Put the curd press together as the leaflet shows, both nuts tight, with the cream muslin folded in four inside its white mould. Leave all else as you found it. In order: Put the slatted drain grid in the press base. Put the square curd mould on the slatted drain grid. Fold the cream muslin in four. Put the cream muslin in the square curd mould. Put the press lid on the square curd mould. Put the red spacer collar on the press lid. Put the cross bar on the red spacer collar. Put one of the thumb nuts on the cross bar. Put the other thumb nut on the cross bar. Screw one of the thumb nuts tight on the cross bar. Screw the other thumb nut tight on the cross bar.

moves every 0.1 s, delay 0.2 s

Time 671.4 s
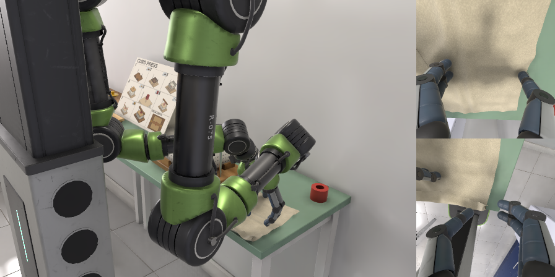C523 R529638457500600500585500447042t500470645i512529647m488529647e487594383 L526652495500600500579500562119t500569645i512433647m488433647e427595478

L484501488
L485501488
L485501488
L487501490t500498500
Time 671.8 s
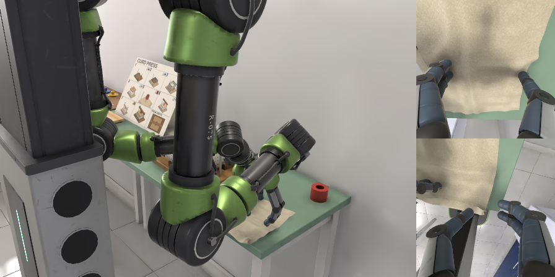C523 R529638457500600500585500447042t500470645i512529647m488529647e487594383 L522652492500600500579500562118t500569645i512433647m488433647e422595478

L491502493i500499500
L494502496
hold
L498501499t500499501
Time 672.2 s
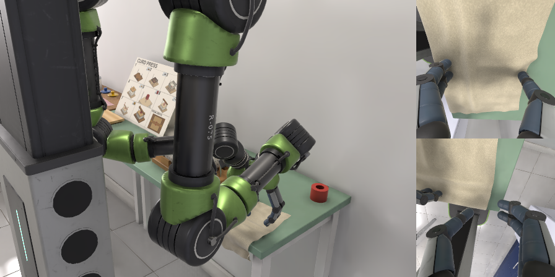C523 R529638457500600500585500447042t500470645i512529647m488529647e487594383 L519652489500600500579501562118t500568645i512433647m488433647e419595478

Lm500499500
hold
Lt500498501
Li500501500
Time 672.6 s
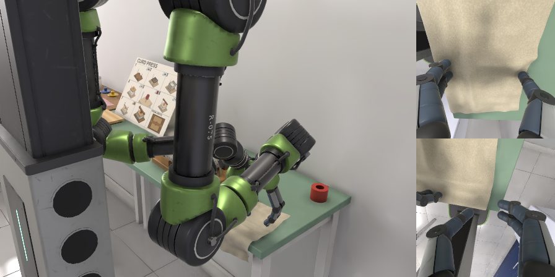C523 R529638457500600500585500447042t500470645i512529647m488529647e487594383 L519652489500600500579500562119t500569645i512432647m488432647e419595478

hold
Lm500501500
hold
hold
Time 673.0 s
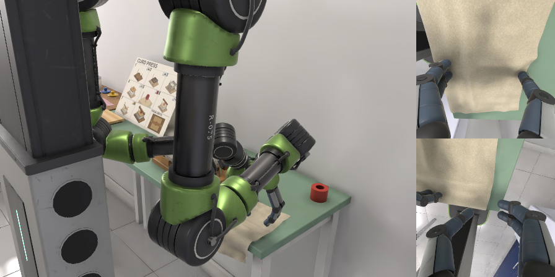C523 R529638457500600500585500447042t500470645i512529647m488529647e487594383 L519652489500600500579500562119t500569645i512433646m488432646e419595478

hold
hold
Lt500497501
hold
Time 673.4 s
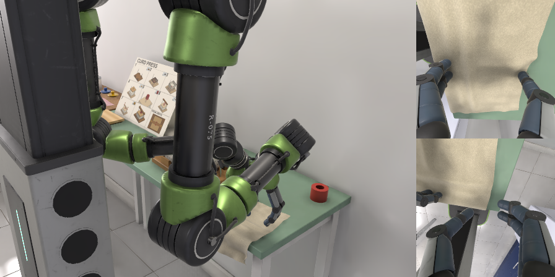C523 R529638457500600500585500447042t500470645i512529647m488529647e487594383 L519652489500600500579500562119t500569645i512433646m488433646e419595478

hold
hold
hold
hold
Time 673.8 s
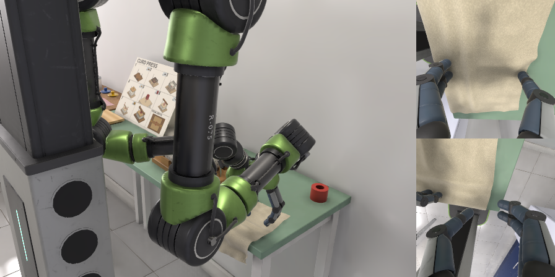C523 R529638457500600500585500447042t500470645i512529647m488529647e487594383 L519652489500600500579500562119t500568646i512433646m488433646e419595478

hold
Lm500501501
hold
hold
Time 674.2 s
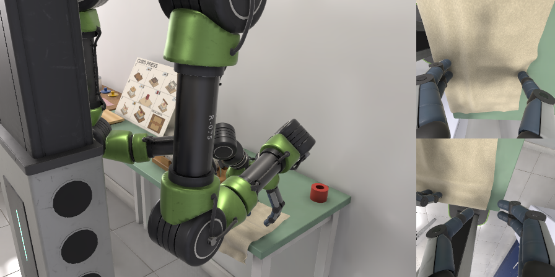C523 R529638457500600500585500447042t500470645i512529647m488529647e487594383 L519652489500600500579500562119t500568646i512433646m488433646e419595478

hold
hold
hold
Lt500497500
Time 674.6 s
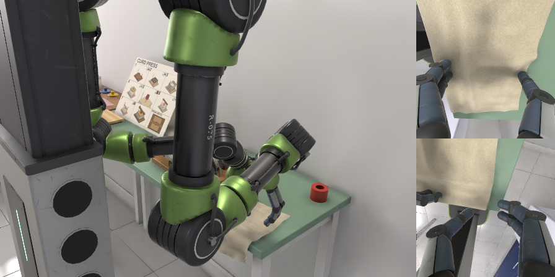C523 R529638457500600500585500447042t500470645i512529647m488529647e487594383 L519652489500600500579500562118t500568646i512433646m488433647e419595478

L500502500m500502500
L503501502
L506501505
L511501509t500499501
L515501512t500501501m500501500
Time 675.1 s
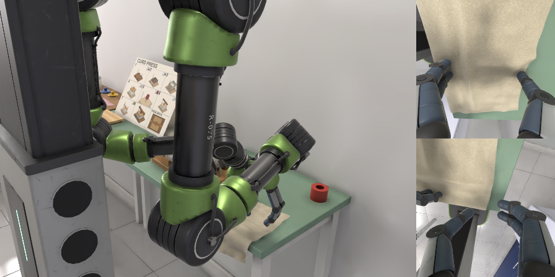C523 R529638456500600500585500447042t500470645i512529647m488529647e487594383 L520652489500600500579500562115t500566645i512433646m488434647e420595478

L517501513
L518502514t500501500
L518502514t500501500m500499500
L518501515
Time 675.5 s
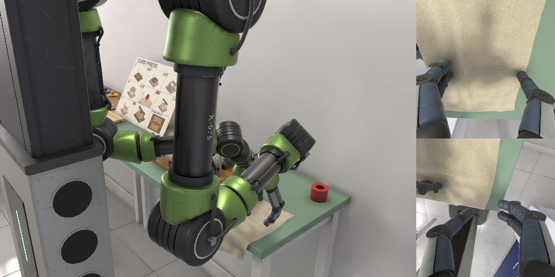C523 R529638456500600500585500447042t500470645i512529647m488529647e487594383 L526652494500600500579500562116t500567646i512433646m488434647e425595478

L518501515
L519501515t500501499
L519502514
L519501514
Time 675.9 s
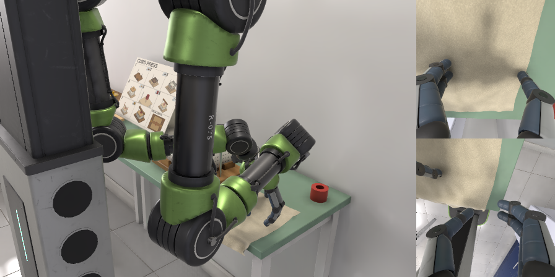C523 R529638456500600500585500447042t500470645i512529647m488529647e487594383 L531652498500600500579500562118t500568646i512433646m488433647e431595479

L518501514
L518501515
L518501515
L517501514
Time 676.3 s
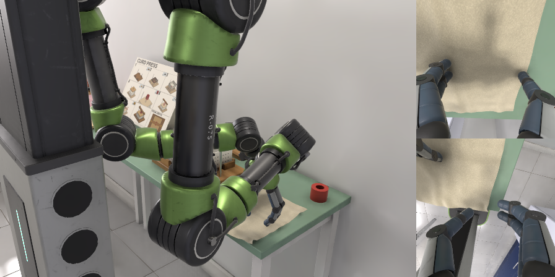C523 R529638456500600500585500447042t500470645i512529647m488529647e487594383 L538652503500600500579501562119t500569645i512433646m488432646e438594480

L515501512
L511501509t500500501m500501500
hold
Lt500499501
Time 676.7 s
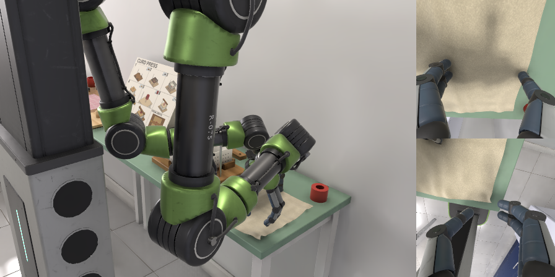C523 R529638457500600500585500447042t500470645i512529647m488529647e487594383 L542652506500600499579501562119t500569645i512433646m488433646e443594481

L500501501
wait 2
L499491501500497500500t500495500i500506500m500506500
L499481501500491500500t500489500i500513500m500513500
L499473500500474501500t500489500i500512500m500512500
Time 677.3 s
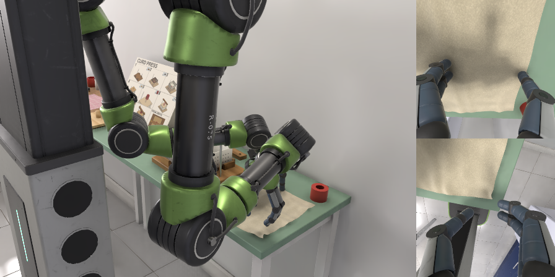C523 R529638456500600500585500447042t500470645i512529647m488529647e487594383 L543652507500600500579500562118t500568646i512433646m488433646e444593481

L500470500500456501500t500489499i500512500m500512500
L502471501500442501500t500489499i500512500m500512500
L504474503500436500500t500489500i500512500m500512500
L508481507501433500500t500487500i500512500m500512500
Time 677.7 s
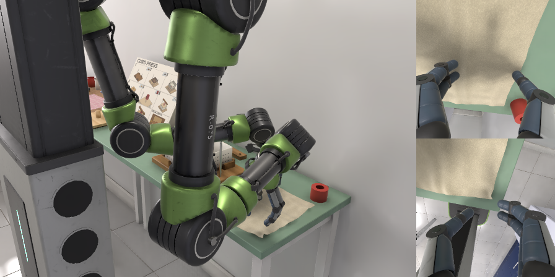C523 R529638457500600500585500447042t500470645i512529647m488529647e487594383 L542645507499600499557501582089t500554646i512448646m488448646e449592481

L510488510501432500500t500487500i500512500m500512500
L511494511501432501500t500488500i500512500m500512500
L509496510500433499500i500506500m500506500
L506498508499438488500t500487498i500510499m500510499
